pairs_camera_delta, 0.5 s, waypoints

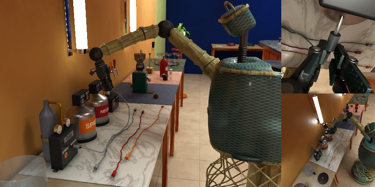R -206 -40 1795, 30 87 38, 22 -45 86, 16. Base. Camera 722, 0 -96 -28

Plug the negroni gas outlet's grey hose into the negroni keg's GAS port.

position x=-16 y=+0 z=+2 rotation rx=-0.3 ry=+0.1 rz=+0.1 grip=-16 | base forward=+0 left=+0 turn_left=+0.0
